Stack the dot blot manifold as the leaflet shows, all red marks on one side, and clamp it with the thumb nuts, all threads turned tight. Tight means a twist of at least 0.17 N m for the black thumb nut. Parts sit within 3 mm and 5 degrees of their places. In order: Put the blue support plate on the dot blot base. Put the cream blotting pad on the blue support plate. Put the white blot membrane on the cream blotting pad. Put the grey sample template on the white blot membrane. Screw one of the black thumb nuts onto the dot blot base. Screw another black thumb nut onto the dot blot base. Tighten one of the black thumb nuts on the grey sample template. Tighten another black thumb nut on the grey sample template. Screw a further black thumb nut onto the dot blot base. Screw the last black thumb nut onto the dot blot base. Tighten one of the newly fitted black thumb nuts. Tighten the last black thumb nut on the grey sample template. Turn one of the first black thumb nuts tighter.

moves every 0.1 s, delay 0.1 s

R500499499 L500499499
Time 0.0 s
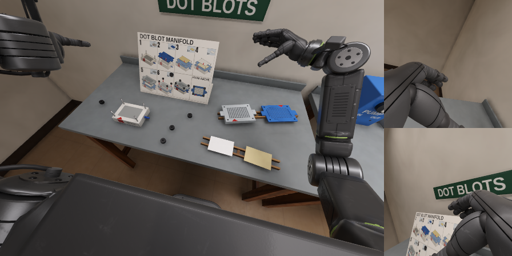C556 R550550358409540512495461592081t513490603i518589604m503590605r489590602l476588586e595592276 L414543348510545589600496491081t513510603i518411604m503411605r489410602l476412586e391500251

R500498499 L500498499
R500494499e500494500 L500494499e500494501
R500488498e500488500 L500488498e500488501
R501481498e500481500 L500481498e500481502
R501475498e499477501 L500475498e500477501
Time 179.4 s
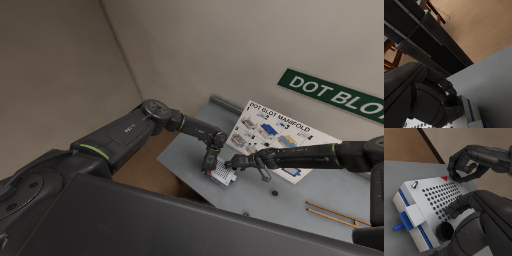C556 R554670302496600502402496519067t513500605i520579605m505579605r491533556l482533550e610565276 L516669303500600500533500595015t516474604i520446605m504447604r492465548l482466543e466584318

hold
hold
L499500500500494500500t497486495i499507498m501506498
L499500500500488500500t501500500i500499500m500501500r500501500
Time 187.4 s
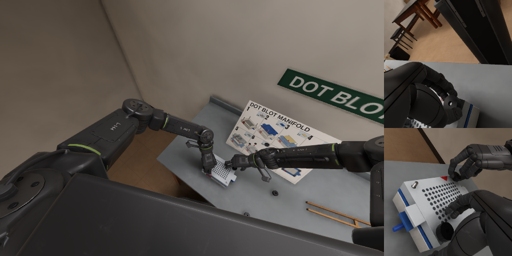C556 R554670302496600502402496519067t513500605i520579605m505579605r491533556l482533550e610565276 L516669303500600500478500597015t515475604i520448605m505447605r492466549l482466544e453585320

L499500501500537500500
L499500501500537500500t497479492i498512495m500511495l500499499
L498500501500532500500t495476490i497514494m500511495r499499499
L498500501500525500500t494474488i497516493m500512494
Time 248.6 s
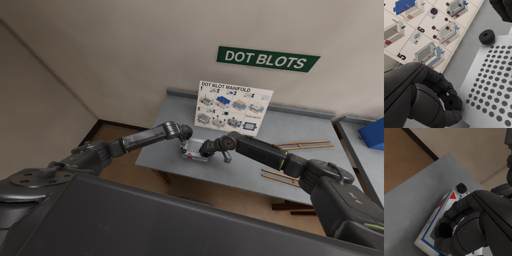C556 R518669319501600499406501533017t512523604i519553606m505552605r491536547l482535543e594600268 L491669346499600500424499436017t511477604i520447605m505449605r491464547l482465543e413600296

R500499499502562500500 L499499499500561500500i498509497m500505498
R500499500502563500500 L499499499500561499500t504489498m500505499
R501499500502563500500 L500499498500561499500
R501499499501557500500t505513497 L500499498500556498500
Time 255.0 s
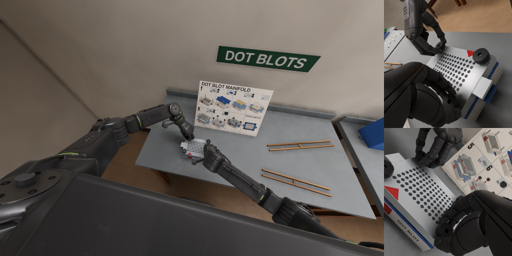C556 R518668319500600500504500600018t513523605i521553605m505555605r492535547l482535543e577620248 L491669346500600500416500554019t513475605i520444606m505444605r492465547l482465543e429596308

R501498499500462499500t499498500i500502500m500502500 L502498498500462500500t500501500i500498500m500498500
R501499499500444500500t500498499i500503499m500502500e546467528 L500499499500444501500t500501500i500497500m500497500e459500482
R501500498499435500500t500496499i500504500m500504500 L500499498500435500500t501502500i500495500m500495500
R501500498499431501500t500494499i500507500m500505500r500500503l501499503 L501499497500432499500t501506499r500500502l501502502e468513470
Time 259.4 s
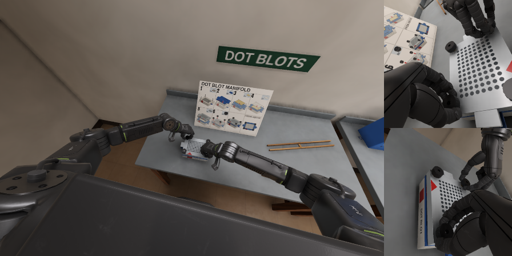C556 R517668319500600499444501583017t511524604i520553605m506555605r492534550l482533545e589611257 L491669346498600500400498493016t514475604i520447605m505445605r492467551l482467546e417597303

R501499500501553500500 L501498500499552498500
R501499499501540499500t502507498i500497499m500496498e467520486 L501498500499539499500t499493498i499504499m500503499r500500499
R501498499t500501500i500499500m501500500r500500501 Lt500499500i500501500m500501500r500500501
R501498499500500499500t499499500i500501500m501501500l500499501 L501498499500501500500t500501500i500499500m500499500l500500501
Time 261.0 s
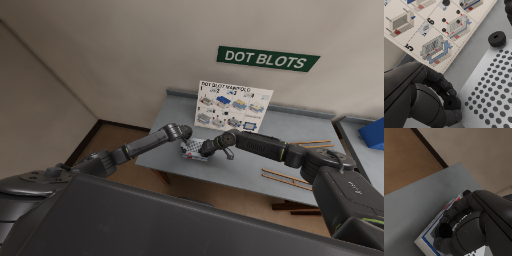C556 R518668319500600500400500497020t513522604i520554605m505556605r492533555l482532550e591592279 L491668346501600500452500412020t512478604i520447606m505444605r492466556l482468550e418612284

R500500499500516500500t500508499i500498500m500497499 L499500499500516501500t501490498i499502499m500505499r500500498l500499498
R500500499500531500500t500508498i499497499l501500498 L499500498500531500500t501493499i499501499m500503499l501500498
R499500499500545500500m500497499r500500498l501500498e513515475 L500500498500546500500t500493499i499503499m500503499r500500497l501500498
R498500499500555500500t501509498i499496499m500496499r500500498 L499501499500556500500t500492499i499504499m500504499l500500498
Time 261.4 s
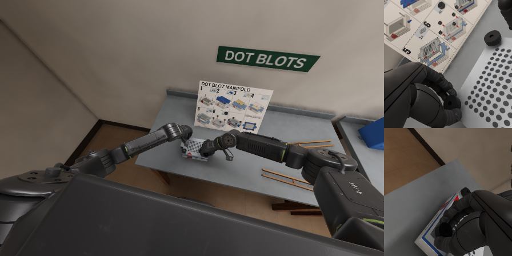C556 R518668319501600500402501518018t513524604i520554605m505556605r492533553l483533548e595592276 L492668346500600500435500424018t513476604i520446605m505445605r492466554l482467548e414607290

R499499499500562501500t501510497r500500498l500500498 L499500500500562500500t500492498i500505498m500505498r500500498l500500498
R500499500501567501500t502512497i500496499m500496498r500500498l500500498 L498500501500564500500t501490497m500506498r500500498l500500498
R501499500502567501500m500495498r500500498 L499499501500565499500t501489496i499505498r500500498l501499498
R501499500502565500500t504512497r500500498l500501498 L500499500499563499500t500489497r500500498
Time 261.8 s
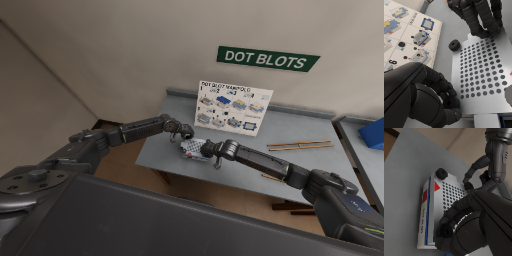C556 R518668319500600499437501578017t511524604i520553605m505556605r492533550l483533545e591608259 L491669346498600500401498486017t514476604i520447605m505445605r492466551l482467546e416597302

R501499500502557499500 L501498500499556498500t498490497r500500498l500499498
R501499500501547499500r499501499 L501498500499546499500r500500498
R501499499501530499500 L501498500499530499500
R500499499
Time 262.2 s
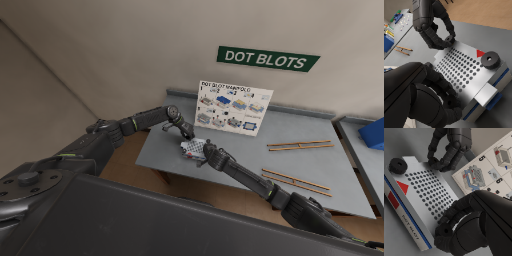C556 R518668319500600500496500600017t514524604i520553605m505555605r492534548l482534544e579619250 L491668346500600500412500547017t514475604i520447605m505445605r492466549l482466544e429596309

R500499499500505499500 Lr500499499l500499499
Rt501511497i499495499r500501499l500501499
hold
Rt501509498i499496499m500496499 Lt498492498i500505499m500505499
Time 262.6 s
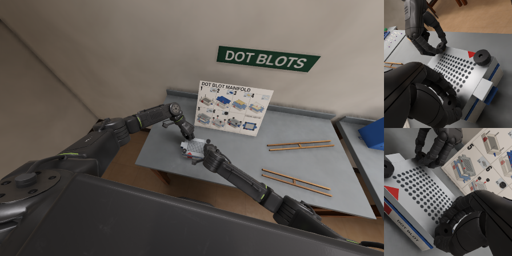C556 R518668319500600500504500600017t514524604i520553605m505555605r492534548l482534543e577620249 L491668346500600500416500554017t514475604i519447605m505445605r492466548l482465543e430596309

R501499499500499500500t500504499i500499499m500498499 L502499499t499497500i500502500m500502500
R501499499500496500500t500499500i500501500m500501500r500499501l500499501 L503499499501496500500t500501500i500499500m500499500
R501499499500479500500t500499500i500501500e521487509 L502499499501479500500t500501500
R501500500500458500500t500498500i500502500m500502500 L501500500500458501500t500501500i499498500m500498500
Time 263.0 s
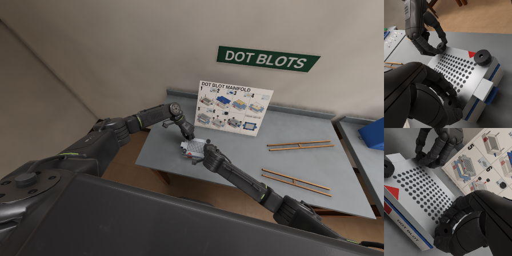C556 R518668319500600500501500600020t514523605i520555605m506556605r492534548l482534543e579619250 L492668346500600500414500551020t515478605i520446605m505445605r492465548l482465543e428596308

R501500499500442500500t500498500i500503500m500503500 L500500499500443501500t499501500i500497500m500497500
R501500498499435501500t500495500i500506500m500505500r500500501 L500500499500436500500t499504500i500494500m500495500r500500501l500501501
R501499498499434501500t499494500r500500502l500500502 L501499497501435499500i500494500m500495500r500501503l500500502e469511472
R501499499499434501500t498502500i500499500m500499500r500500507l501499506 L502498497501435498500t498498500i500501500m500501500r500501507l500502507
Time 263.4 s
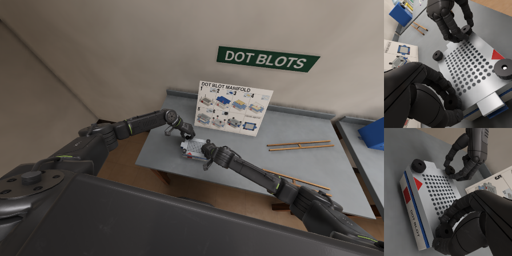C556 R518669319501600500440501580027t514519605i520559605m506560605r492534549l482534544e593606261 L491669347497600500401497489026t514480604i520441605m505441605r492466548l482466543e415598301

R502498500499436501500t499506500i500495500m500495500 L502498498501435498500t499494500i500504500m500505500
R504498502499437501500 L501498500502435498500m500505500
R502497502500448502500t500506500i500495500m500495500 L499498501502446499500t500495500i500505500m500505500
R500497501500466502500t499500500i500495500m499500500 L499499501502465500500t501500500i500504500m500500499
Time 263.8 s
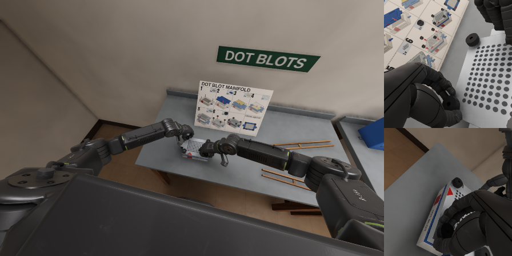C556 R519669319502600500402502517021t513523605i520556605m506557605r492534555l482533550e593592277 L492669346500600499435499424022t512478605i520444605m505444605r492467555l482467550e416609287

Rt500503499i499498499m500499499 Li500505500m500499500
R500499499499497501500t499508497i499498499m500497498r500500498l500500499 L500500499501496501500i500503500m500499500
R500500499499509500500t500512496i499497498m500495498l500500498 L499500499501508501500t501492499i500501500m500503500
R500500499500523500500t500508498i499497499m500497499r500500497l501500498 L499500499500523500500t501490498i500500499m500504499r500500498l501500498
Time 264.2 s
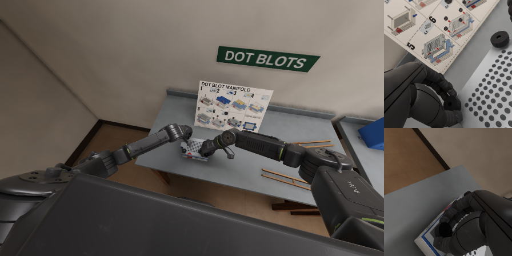C556 R518669319500600500400500497019t513524604i520555605m505556604r492534555l482533549e591592279 L492668346500600500452500412021t512479605i520447606m505443605r492466555l482467550e417612285

R499499499500538499500t500508498i499496499l501500498e514504485 L500500498500539500500t500491498i500501499
R499499498500551500500m500496499r500500498l501500498 L500500499499552500500i499503499m500503499r500500497
R498499499500559501500t500509498r500500498l500500498 L500500500500560500500t499491498i499504499m500504499l500500498
R499499500501565501500t501511497r500500498l500500498 L499499501500563500500t500490497i499504499m500505498r500500498
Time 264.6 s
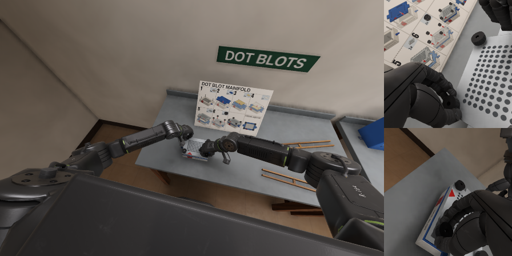C556 R519669319501600499409502541018t512524604i520554605m505556604r492534552l483533547e596596271 L492669346499600500418499443018t512476605i520447605m505445605r492466553l483467548e414601296

R500499500502567501500t503512497i500496499m499495499r500500498l500500498 L499499501500564499500t501488497i500504499r500500498l500500498
R501499501502566500500r500500498 L500498501500564499500t500486496m500505498r500500498l501499498
R501499500502561500500r500500498l500501498 L501498501499560498500i499505499r499500498
R501499500501552499500 L501498501499552498500t498488497r499500498l500499498
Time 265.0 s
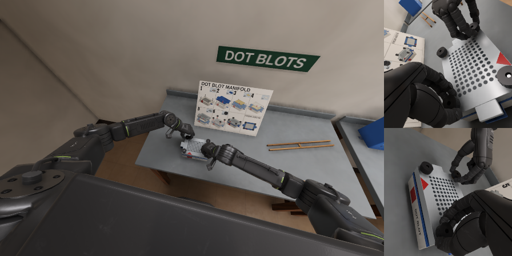C556 R518668320499600499462501592017t513524604i520553605m505555605r492533550l482533545e587613255 L491669346498600501401498514017t514476605i520447605m505446605r492467550l483467546e421596306

R501499500501538499500t501507498i499498499m500497499l500500499 L502498500499538499500t499493498i499503499m500503499r500500499l500500499
Rt499501500i500499500m501500500r500500501l500499501 Lt500499500i500501500m500501500r501500501l500501501
R501499499500498499500t499499500i500501500m500501500 L502498499500498500500t500501500i500499500m500499500l500500501
R501499499500471499500t499499500i500502500m500502500 L501498499500471500500t499501500i500498500m500498500r500500501l500500501
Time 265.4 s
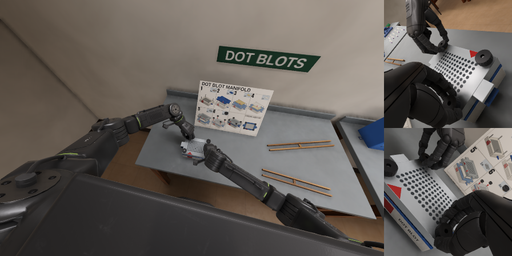C556 R518668320500600500502500600019t513523605i520554605m505555605r492533549l482533544e580619251 L492668346500600500415500552019t515477605i520446605m505445605r492467550l482467545e429596309

R501499498500450500500t500499500i500503500m500503500e540470522 L501499499500450500500t499501500i500498500m500497500
R501499498500438500500t500498499i500503500m500504500 L500499499500438500500t499502500i500497500m500497500
R501499498499434500500t499495499i500505500m500505500r500500502l500500501 L500499498500435500500t500505500i500494500m500495500r500500502l500500501e465504476
R501500498499433501500i500505500m500503500l500500502 L501499497501435499500t499505499l500501503e476516470
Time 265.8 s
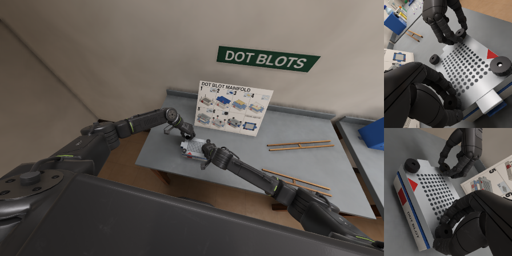C556 R518668319501600500449500586025t513521604i520557605m505559605r492533550l482532545e592607260 L491669347498600500400498499024t514479605i520443606m505442605r492467550l482466546e416597302

R502499499499434501500t500505500i500496500m500496500r500500506l500500505 L502499497501436498500t499493500i500506500m500504501r499500505l500501504
R504499501499437501500t500505500i500496500m500495500 L502498499502437498500t499493500i500505500m500504501
R504497502499442501500 L501498500502439499500i500506500m500505500
R501497502500457502500t500504500i500496500m500498500 L499498501502454500500t500496500i500506500m500504500
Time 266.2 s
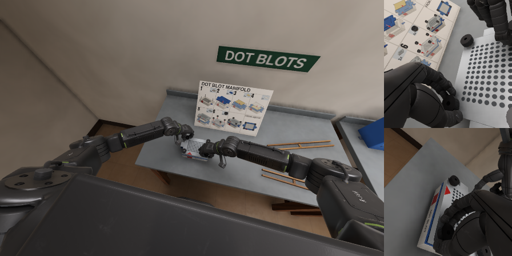C556 R518669319502600500404502526022t513522604i520556605m505557605r492533555l482532549e594591278 L492669346500600498427499431020t512477605i520445606m505443606r491467555l482467550e415607289

R499497500500474502500i500501500m501500500 L499499500502473500500t501499499m500501499
R500498499500491502500t500501500m500501500 Lt501495499i499502499m500503499
R500499499499501500500t500503499i499499499m500498499r500501499 L500500499501501500500t501490497i498504498m500504498r500499499l500500499
R500500499500515500500t500507498i499496499m500495498r500500498l501501498 L499500499500515500500t502488497r500500497l501500498
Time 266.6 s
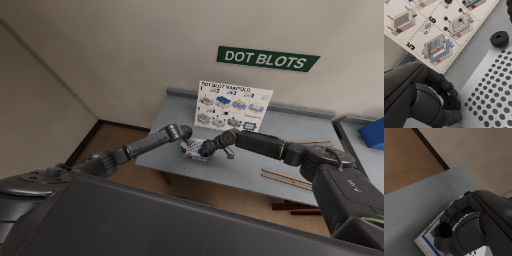C556 R518668319500600500400500497021t513523604i520556605m505557605r492533556l482532550e591591280 L492668346500600500453500412020t511478605i520447606m505444606r491467555l482467550e418612285

R500500499500529499500t500509497i499495499r500500497 L499500499500529501500
R499500498500543500500t500506498m500497499e514511478 L500500499500544501500i499505498r500500498l501499498
R499499498500552500500t501507498m499496499r500500497l500500498 L500500499500553501500t501488497i499506498m500505498r500500498l501500498
R499499499500559501500t501508498l500500498 L499500500499559500500t500487496i499506498m500506498r500500498
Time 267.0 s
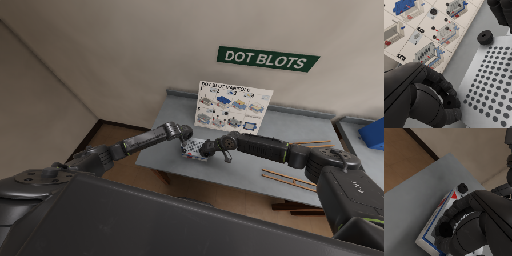C556 R518669319501600500405501531018t512524604i520554605m506556605r492533553l483533548e596594274 L492669346499600500425499434017t513476604i520447605m505444605r491467553l482467547e414604293

R500499500501563501500t502510498m500495499r500500498 L498499501499561500500r500500498l500500498
R501499501502565500500t503511498i500497500r500500498l500500498 L499498502500563499500r500500498l500500498
R501499501502565500500i500496499r500500498 L500498501500563498500t498488497r500500498
R501499500502559499500t503511497i499495499m500494498r500500498l500500498 L501498501499558498500t496489497r500499498l500499498
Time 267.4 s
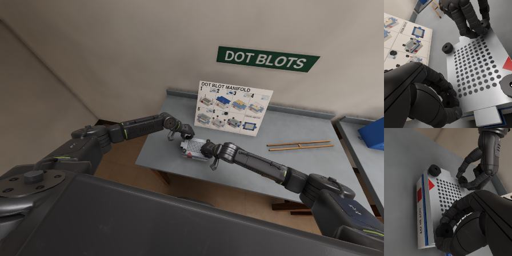C556 R518669319500600499449501586018t512525604i520554605m506556605r492533550l482533545e589611257 L491669346498600500400498500016t515475604i520447605m506445605r492467550l482467545e419597304

R501499500501550500500 L502498501499549498500r500500498l500500499
R501499500501534499500t501505499i500498500m500497500 L502498501499534499500t498495498i500503499m500503499r500500499
R501499499t499500500i501500500m500501500r500500501l500500501 L503497500t501500500i500499500m500500499r500501501l500501501
R501499499500492499500t499499500i500501500m500502500e508495505 L502498498500492500500t501501500m500499500
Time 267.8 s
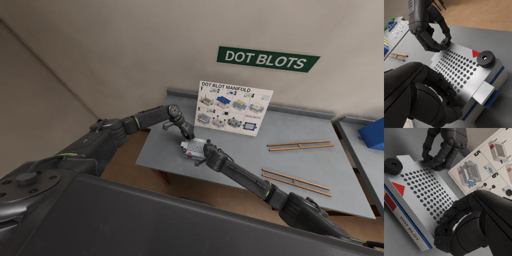C556 R518669320499600500501500600018t513524604i520554605m506555605r492533549l482533544e579619251 L492669346500600500414500551017t514475604i520448605m506444605r492467548l482467544e430596309

R501499498500466500500t499499500i500502500m500503500 L502498498500466500500t500501500i500498500m500498500r500500501
R501499498500446500500t500498500i499503500m500503500 L500499498500446500500t499501499i500497500m500497500
R500500498499436500500t499497500i500504500m500504500 L500499499500437500500t500502499i500496500m500496500
R501500498499434500500t499495500i500505500r500500502l500500501e536449547 L500499498500436500500t499505500i500493500m500495500r500500503l500500502e466505476
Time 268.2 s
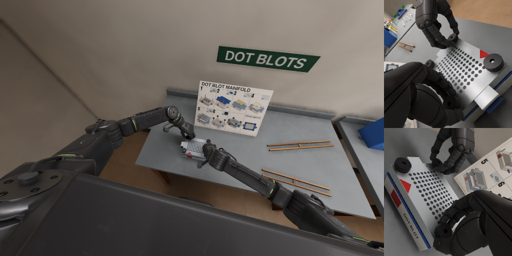C556 R518668319501600500463500593024t513521605i520556605m506559605r492533550l482533545e590611257 L491669346499600500401499514022t515478604i520444605m506442605r492467550l482467545e419597304

R501499499499435501500i500504500r500500503l500500502 L502499497501437499500m500497500l501500503
R503498500499437501500t500507500i500495500m500495500r499501505l500499505 L502498498501438498500t498496500i500504500m500504500r500499505l501500505e491529464
R504498501499440501500t500507500i500495500 L502498499502439498500t498495500i500504500m500505500r500499504
R504497502500444501500i500495500m500495500 L500498500502441499500t499495500i500504500
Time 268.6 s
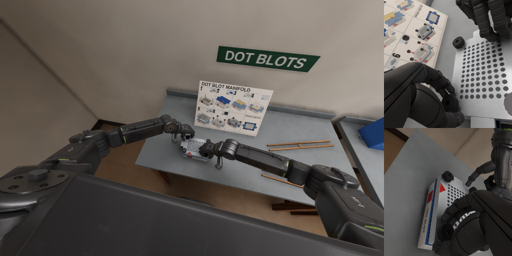C556 R518669318501600500409501541025t512521605i520558605m506558605r492534554l482533549e595592275 L492669346499600499417498444026t513480604i520442605m506441605r492467554l482468549e414604293

R501497501500459502500t500506500i500495500m499499500r500500501 L499499500502456500500t500496500i500505500m499500500
R499497500500476502500t500503499i499498499m499497499 L498499500501474500500t500496500m500499500
Rt501507498i499496499m500496498r500500499l501501499 L499500499501491501500i500505500
R499499499500501500500t501512496i499495498m500494498r500500497l501500498 L499500499501501501500t500500499i500501500m500501500
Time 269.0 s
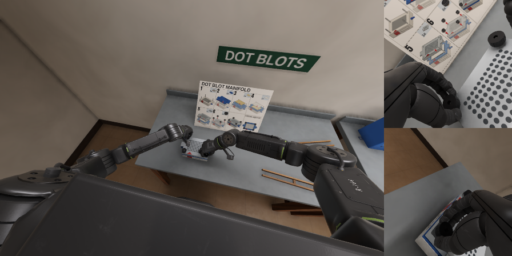C556 R518668319500600500400500497019t513524605i520555605m505557606r492534556l482532550e591590280 L492668346501600500452500412019t513475605i520446606m505441605r492466556l483468550e418612285

R500500499500515500500t500511497 L499500499501515501500t501495499i499503499m500503499r500500499l500500499
R500500499500529500500l501500498 L499500499500529500500t501491497i499505498m500506498r500500497l500500498
R499499499500542500500r500500498l501500498e514510480 L500500499499543500500t501489497i499507498
R499499499500551500500t500511497r500500498 L499500499499552500500l501500498
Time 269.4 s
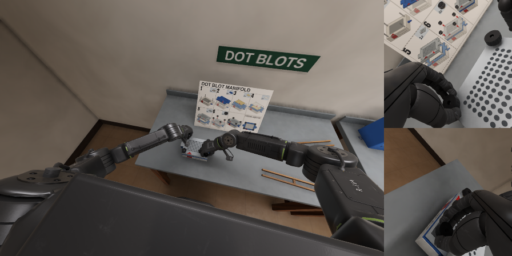C556 R518669319501600500401501517017t513525605i520554605m505556605r492534553l483533548e594590278 L492668346500600500436500424017t513474604i520446605m505443605r492466554l482467549e414607290

R499499499500557501500i499495499m500494498r500500498l500500498 L499500500500557500500m500505499r500500498l501500498
R500499500501562501500t501513496r500500498l500500498 L498500500500560500500r500500498
R501499501502564500500t502513496r500500498 L499499500500561499500t501490497r500500498l500500498
R501499501502565500500r500500498l500500498 L500499500499563499500
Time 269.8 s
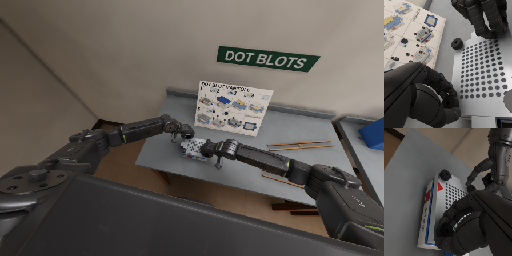C556 R518669319500600499432501574017t511525604i520553605m506556605r492534550l482533545e593606262 L491669346498600500402498480016t513474604i520447605m505443605r492466551l483467547e416596302

R502499501502560500500 L501499500499558498500r500500498l500500498
R502499500501551500500 L502499499499550499500
R502499500501537499500r500501499l500501499 L502499499499536499500
L502499499500521500500t500489497r500499498l500499499
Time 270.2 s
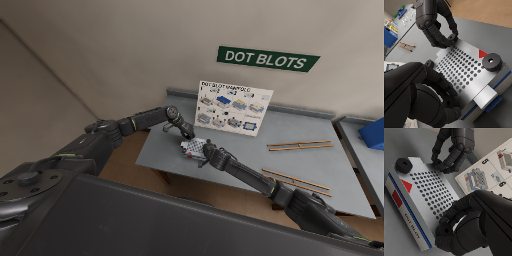C556 R518669320499600500493500600017t512525605i520554605m506556605r492534549l482533544e581618252 L491669347500600500410500544016t514474604i520447605m505444605r492466550l483467545e428596309

L502499498
R501499499500502500500
Rr500501499l500501499
R501499499500500500500
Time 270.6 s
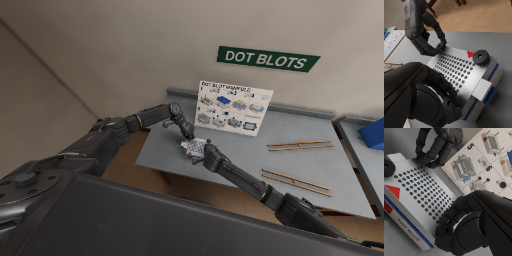C556 R518669319500600500505500600017t513525605i520554605m506556605r492534548l482534543e579619251 L491668346500600500416500554016t514475604i520447605m505444605r492466548l482466544e430596309

R501498499500499500500t500506498i500498499m500497499 L503499499t499494498i499502499m500501499
R502498500500498500500t500501500i500500501m500499500r500499501l500499501e504497505 L504499500499498500500t500499500i500499500m500499500
R502499500500486500500t500499500i500501500m500501500l500499501e514490509 L504499500499486500500t500501500
R501499500500465500500t500499500i500502500m500502500 L503499500500466501500t500501500i500498500m500498500
